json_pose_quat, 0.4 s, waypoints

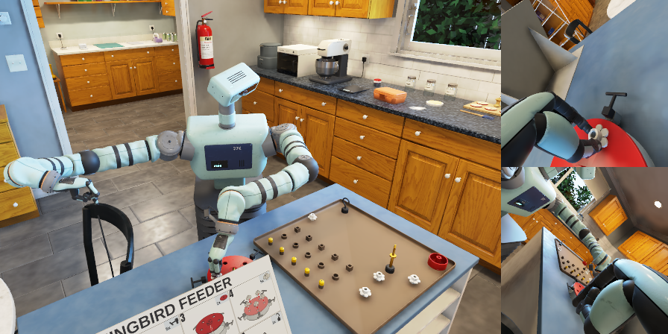R 479 -411 201, 0 43 -90, -1 90 43, 0, tips 18 37 67, 15 40 105, 5 37 63. L 651 -56 55, 2 -2 -100, -94 35 -2, 4, tips 13 -27 105, 13 -50 106, 6 -37 56. Base. Camera 1383 -22 752, -89 8 -45, 9 100 -1
{"right": {"position": [0.479, -0.411, 0.201], "rotation": [0.001, 0.004, -0.976, -0.218], "gripper": 0.000, "thumb": [0.018, 0.037, 0.067], "index": [0.015, 0.040, 0.105], "middle": [0.005, 0.037, 0.063]}, "left": {"position": [0.651, -0.056, 0.055], "rotation": [0.001, -0.572, 0.820, -0.013], "gripper": 0.004, "thumb": [0.013, -0.027, 0.105], "index": [0.013, -0.050, 0.106], "middle": [0.006, -0.037, 0.056]}, "base": [0.000, 0.000, 0.000]}

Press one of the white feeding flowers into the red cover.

{"right": {"position": [0.480, -0.411, 0.201], "rotation": [0.001, 0.003, -0.976, -0.218]}, "left": {"position": [0.651, -0.055, 0.045], "rotation": [0.001, -0.572, 0.820, -0.011], "gripper": 0.000, "thumb": [0.014, -0.038, 0.102], "index": [0.015, -0.038, 0.102], "middle": [0.006, -0.038, 0.054]}}
